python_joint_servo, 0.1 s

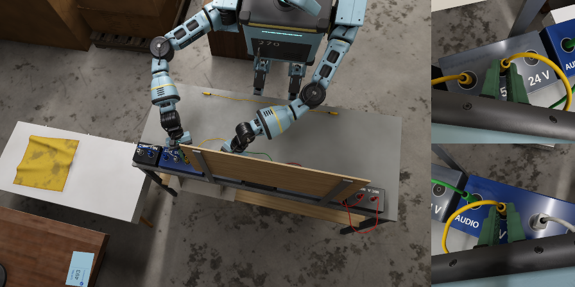R joints 100 53 -102 77 96 -31 -10, 654 -334 81, 57 34 -75, 50 -86 -1, 12. L joints 91 -10 -87 46 52 -47 36, 655 -142 79, 55 -34 -76, -51 -86 0, 11. Torso joints 473. Base. Camera 1023 59 1441, -32 -19 -93, -23 97 -11
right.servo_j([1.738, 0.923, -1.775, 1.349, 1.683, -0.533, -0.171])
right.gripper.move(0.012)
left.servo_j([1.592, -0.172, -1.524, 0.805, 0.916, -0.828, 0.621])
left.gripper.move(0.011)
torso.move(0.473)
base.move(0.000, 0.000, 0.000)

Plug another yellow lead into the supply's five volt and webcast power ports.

right.servo_j([1.738, 0.925, -1.776, 1.352, 1.682, -0.535, -0.169])
right.gripper.move(0.000)
left.servo_j([1.590, -0.173, -1.524, 0.803, 0.917, -0.828, 0.620])
left.gripper.move(0.000)
